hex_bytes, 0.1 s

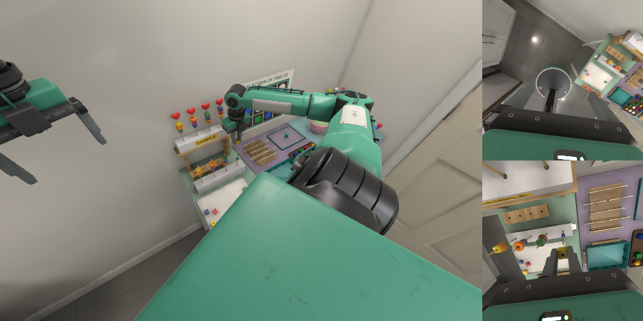R -20 551 605, -1 100 0, 84 1 55, 20. L -323 249 229, 0 100 0, 59 0 80, 110. Camera 775, 0 75 66, 100 0 0

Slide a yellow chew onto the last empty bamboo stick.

8008058477F67F680BD64800800800800800800000
